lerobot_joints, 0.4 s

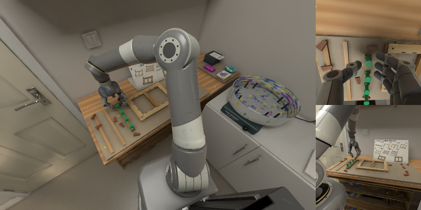R joints 16 35 54 99 -56 76 102, 567 204 90, 2 -6 -100, 27 -96 6, 35, tips 0 -31 176, 30 29 178, 0 28 178, -30 28 178. Torso joints 707. Camera 11 130 690, 59 -22 -78, -35 -94 0
{"j1.pos": 16.1, "j2.pos": 35.1, "j3.pos": 53.8, "j4.pos": 98.5, "j5.pos": -56.0, "j6.pos": 76.0, "j7.pos": 101.8, "grip.pos": 23, "thumb_x.pos": 0.0, "thumb_y.pos": -30.6, "thumb_z.pos": 176.1, "index_x.pos": 30.3, "index_y.pos": 28.9, "index_z.pos": 177.7, "middle_x.pos": 0.0, "middle_y.pos": 28.2, "middle_z.pos": 177.9, "ring_x.pos": -30.3, "ring_y.pos": 28.4, "ring_z.pos": 178.0, "t1.pos": 707.1}

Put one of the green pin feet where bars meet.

{"j1.pos": 15.3, "j2.pos": 36.6, "j3.pos": 52.3, "j4.pos": 100.2, "j5.pos": -56.5, "j6.pos": 72.5, "j7.pos": 104.4, "grip.pos": 23, "thumb_x.pos": 0.0, "thumb_y.pos": -30.5, "thumb_z.pos": 176.2, "index_x.pos": 30.3, "index_y.pos": 29.0, "index_z.pos": 177.6, "middle_x.pos": 0.0, "middle_y.pos": 28.1, "middle_z.pos": 178.3, "ring_x.pos": -30.3, "ring_y.pos": 28.9, "ring_z.pos": 178.0, "t1.pos": 707.1}
